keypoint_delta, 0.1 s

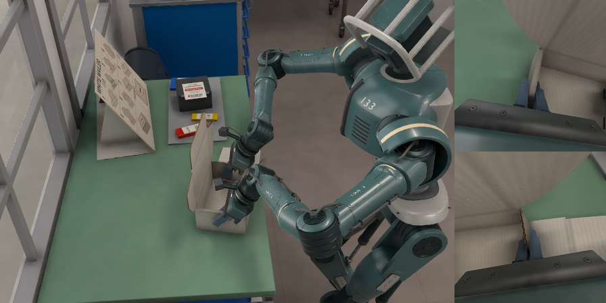R -51 1174 1311, -55 83 4, 8 0 100, 2. L -62 1150 1097, -57 82 9, 15 -1 99, 9. Base. Camera 2044, -2 64 77, 100 3 0

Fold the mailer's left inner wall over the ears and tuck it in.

R500505499505503500504504491 L488512503500500493502500502 B500500500
